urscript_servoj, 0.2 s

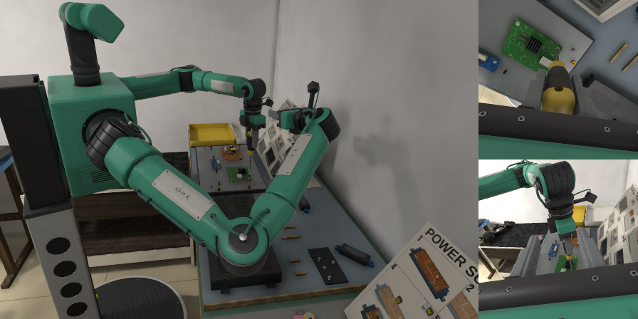R joints 50 61 -29 102 -38 67 -55, 562 -258 381, 8 99 -14, 100 -8 0, 49. L joints 93 9 -87 84 -88 94 78, 584 -66 199, 1 -1 -100, 4 -100 1, 33. Torso joints 652. Base. Camera -14 -1014 684, 45 78 -45, 87 -49 3
servoj([0.8791, 1.0607, -0.4980, 1.7726, -0.6675, 1.1610, -0.9630]) # right
rq_move(140) # right
servoj([1.6195, 0.1493, -1.5105, 1.4685, -1.5396, 1.6330, 1.3664]) # left
rq_move(179) # left
set_torso([0.652])
set_base([0.000, 0.000, 0.0000])

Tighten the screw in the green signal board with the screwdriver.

servoj([0.8802, 1.0603, -0.4983, 1.7722, -0.6678, 1.1612, -0.9622]) # right
servoj([1.6108, 0.1493, -1.5063, 1.4691, -1.5428, 1.6338, 0.8171]) # left
rq_move(255) # left
set_base([0.000, 0.000, 0.0001])
